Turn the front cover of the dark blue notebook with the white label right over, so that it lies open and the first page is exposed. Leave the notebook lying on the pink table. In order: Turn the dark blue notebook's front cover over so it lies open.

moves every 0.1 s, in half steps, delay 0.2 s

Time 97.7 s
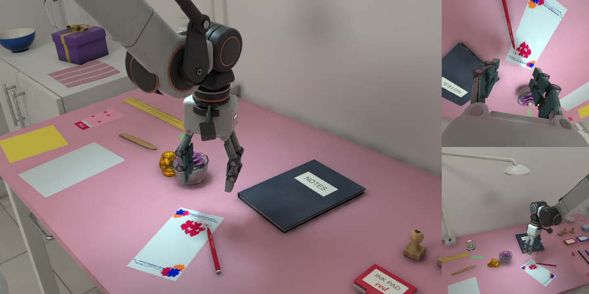C529 R489622450487599509405485529072e438485379

R595484502509524513500
R595486502509524513481
R594490504509524513500
R596494504511524513500
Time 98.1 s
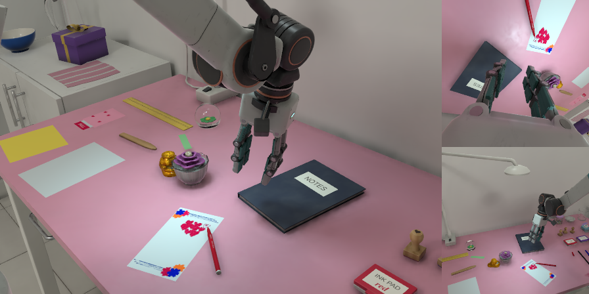C529 R514619451478596520416471546034e453491381

R595500502511524515500
R595508502511526515500
R592520503511528515500
R586532502511528515500
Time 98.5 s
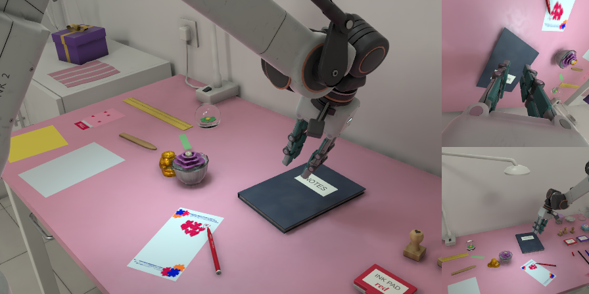C529 R533619452472591530428459557030e464497382

R578546502511526515500
R570556502509524513500
R549550502508520510500
R527536501504514507500
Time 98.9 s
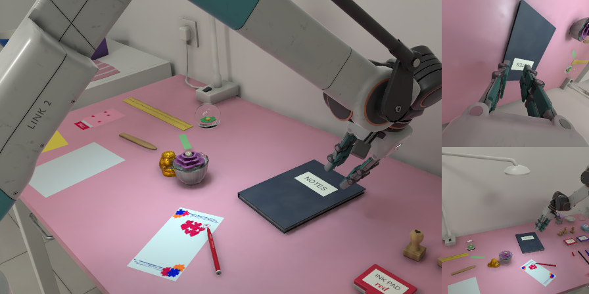C529 R552628453468585543447447566030e481510383

R511516499
hold
R499496498501500498500
hold
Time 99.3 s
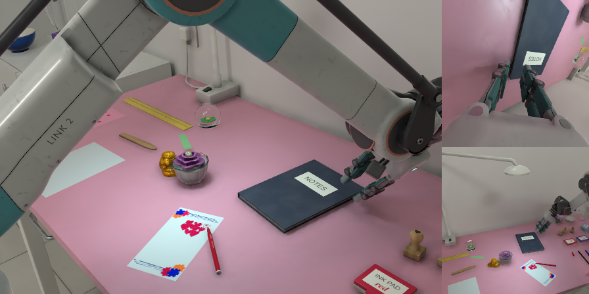C529 R558635454468582548455443569030e489519384

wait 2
R496496499
R497494497
R497494497
hold
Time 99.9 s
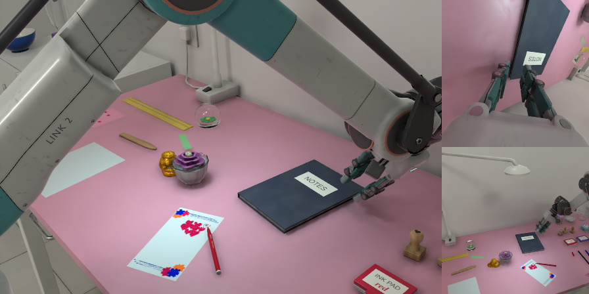C529 R558635453469582548455443569030e489519384

hold
R491512504
R483524510
R484526514
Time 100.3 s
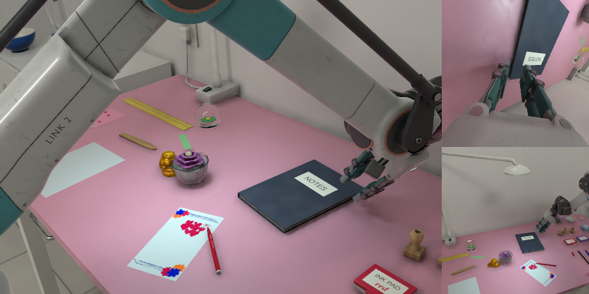C529 R558635453469582548455443569030e488518384

R486520515
R488510513
R489500512
R492496508
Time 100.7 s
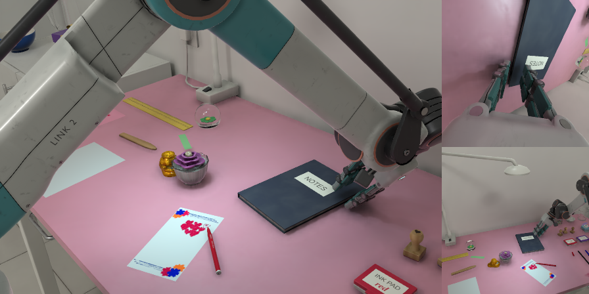C529 R554641457469582548455443569030e489521386

R495494505
R498488501
R498478501
R495466503
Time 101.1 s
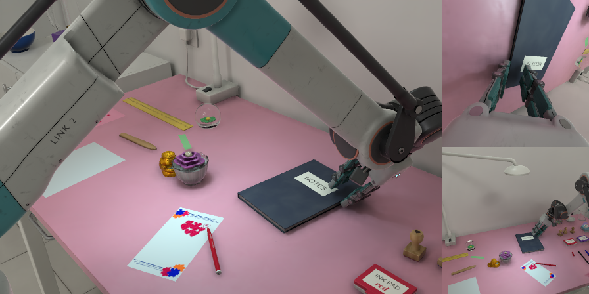C529 R553641459469582548455443569030e489521387

R495456505
R492444508
R488434515
R478430527499502498500
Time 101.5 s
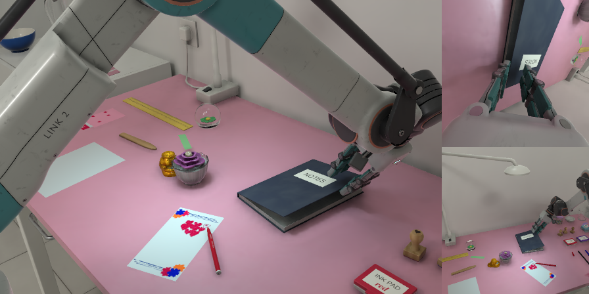C529 R553633460469582548455443569030e486517386

R471432538495502497500
R468438545487500493500
R466448549484500490486
R471462540491500494500
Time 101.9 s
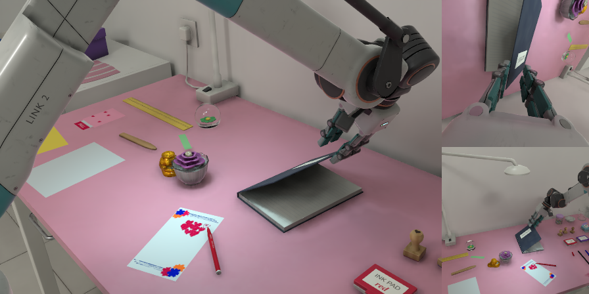C529 R548618467471585545454447571030e478509386

R481476526499500498500
R492488508
R496494501
hold
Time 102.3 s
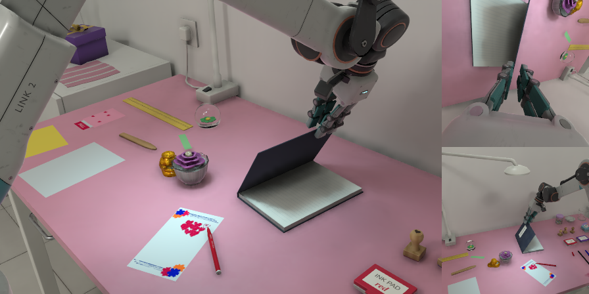C529 R543612475474588539452453574016e471504389

R499498498500500500484
hold
R498496499
hold
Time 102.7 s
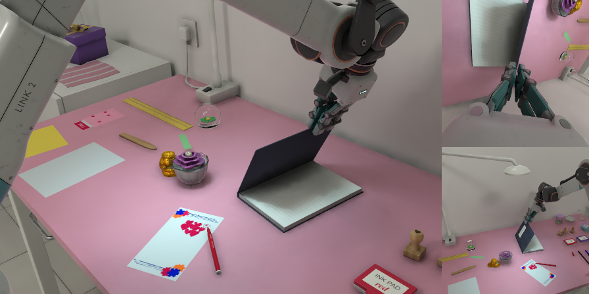C529 R543612475474588539452453574002e470504389

hold
R504496501
R509496504
R511496505
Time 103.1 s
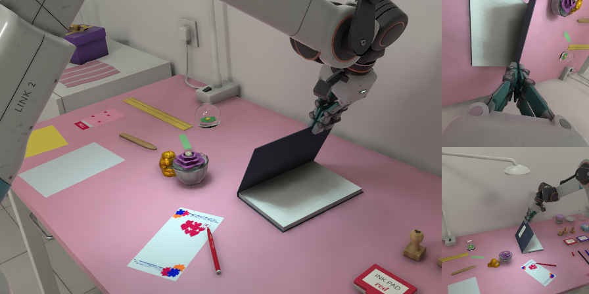C529 R543612475475588539452453574001e470504389

R509498504500500500524
R503498503
hold
hold
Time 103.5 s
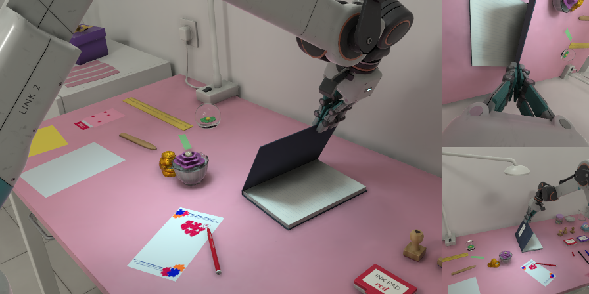C529 R545612476475588539452453574002e472506390

hold
hold
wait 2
R481480526491500494500
R463468554480500489500
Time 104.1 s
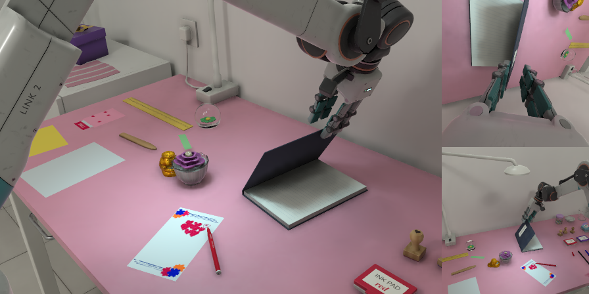C529 R545612476474588539452453574030e472506390

R447470575473500485500
R445482583471498484500
R444500587469498484500
R445516583469500484500
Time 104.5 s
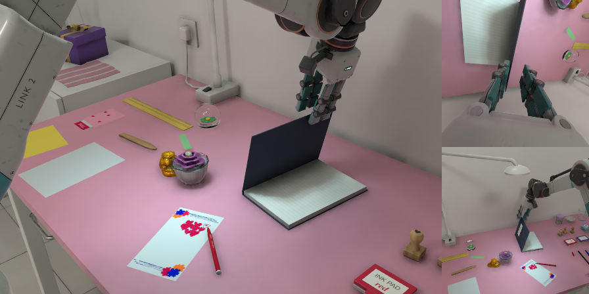C529 R537607489483595524448470580030e464506399

R447532577469500484500
R453544570469500486500
R460552558469500484500
R468558545469500484500
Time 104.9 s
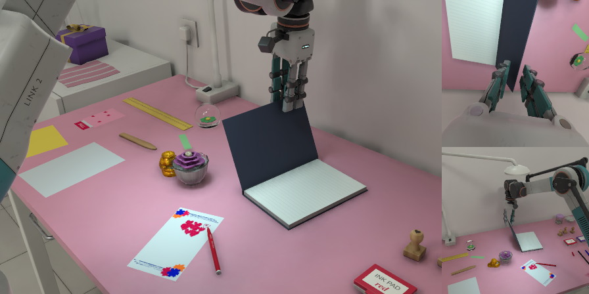C529 R527611505493600503446494584030e461513412

R473558539470500482500
R477558533472500482500
R481556524475500485500
R488550515479500486500
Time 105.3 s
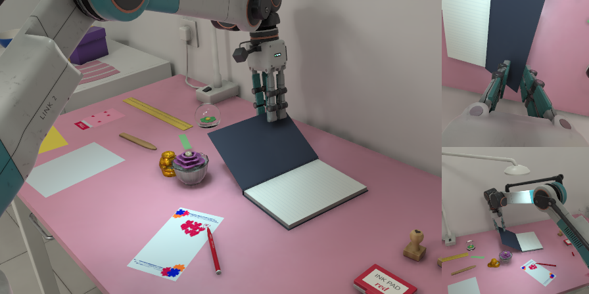C529 R519624517506597478447521582030e458531429

R492542508486500490500
R493534504491500494500
R496524501493500496500
R496516501
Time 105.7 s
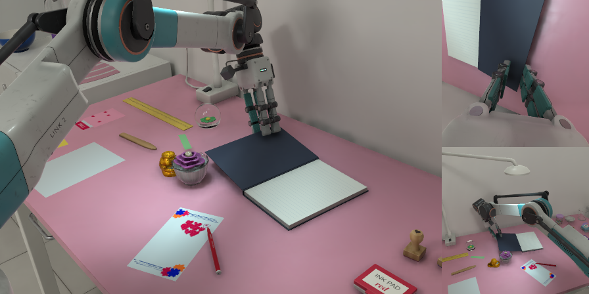C529 R517636521516592463450540577030e456548439

R495506505
R494498507501500498500
hold
R498496499500500500500
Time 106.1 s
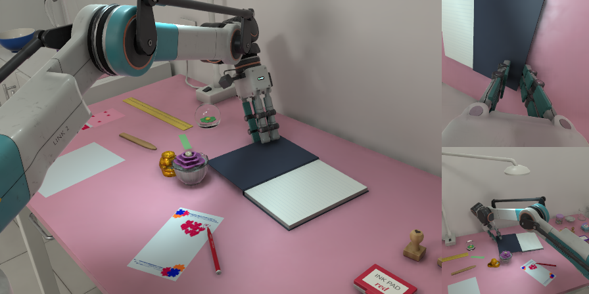C529 R516641522517590460451543576030e455554441

hold
hold
R495496503
R492492508
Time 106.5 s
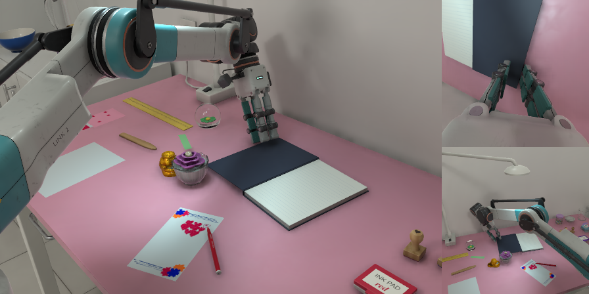C529 R515641523518590460451544576030e455554441

R492478508
R496462501500500500509
R506448485502500501500
R516442469505500503540
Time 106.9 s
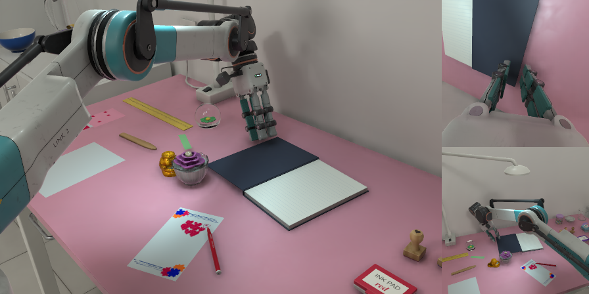C529 R514639525518590460451544576030e455555442

R529444452511500507500
R539448438514500508540
R544452427516500510536
R544454427516500510539
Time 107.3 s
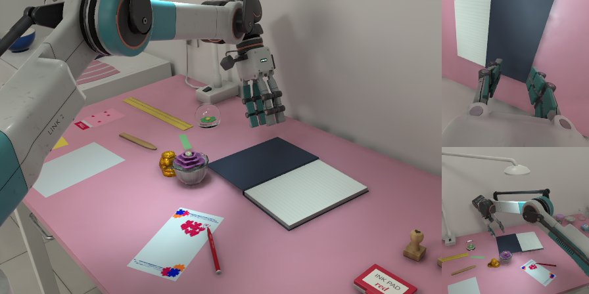C529 R518628519515592463450539577070e456541436

R538454435516500508500
R530456448514500508500
R520464464509500506500
R511476480505500503500
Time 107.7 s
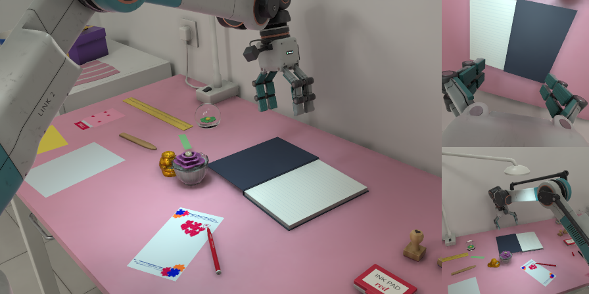C529 R528618503508597475447525581120e460522422

R503488490
R499494496
hold
hold
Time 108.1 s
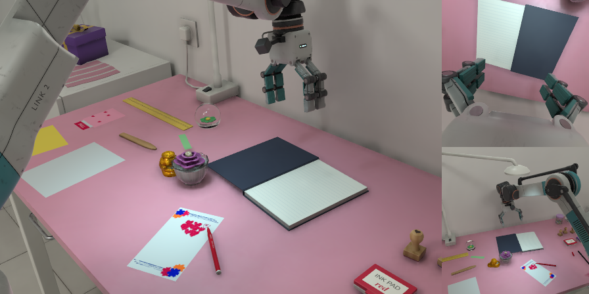C529 R532613498505598481447519582120e461517416

hold
hold
hold
hold
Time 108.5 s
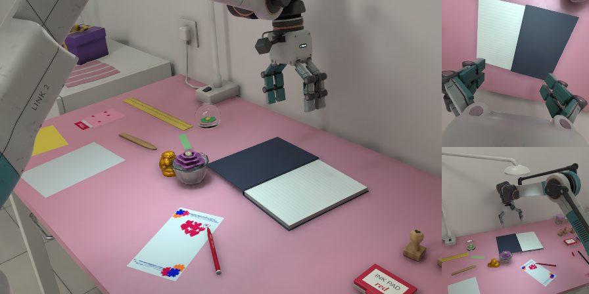C529 R532613498505598480447519582120e461517416

R499496498
hold
hold
hold
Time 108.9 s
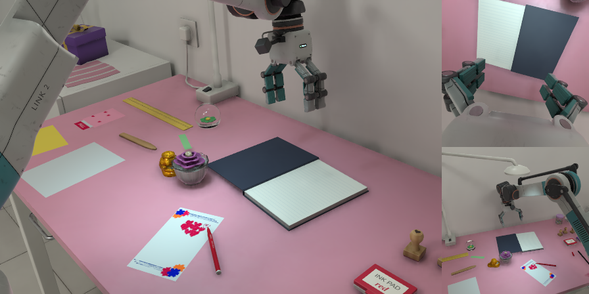C529 R532613498505598480447519582120e461517416

done
